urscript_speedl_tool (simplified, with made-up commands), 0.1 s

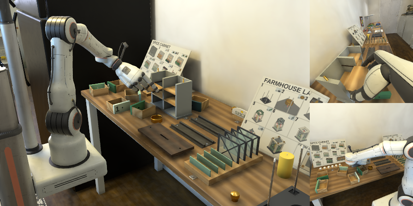R -36 558 1545, 59 72 36, 51 1 -86, 71, tips 22 4 177, 21 129 178, 9 64 89, -14 61 79, -31 59 72. Base. Camera 694, -1 39 92, 100 2 0

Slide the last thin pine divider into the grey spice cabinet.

speedl(in_tool([0.034, -0.001, 0.039, 0.00, 0.00, 0.00]), a=5)
rq_move(150)
set_thumb([0.000, 0.000, 0.000])
set_index([0.000, 0.000, 0.000])
set_middle([0.000, 0.000, 0.000])
set_ring([0.000, 0.000, 0.000])
set_little([0.000, 0.000, 0.000])
set_base([0.000, 0.000, 0.00])
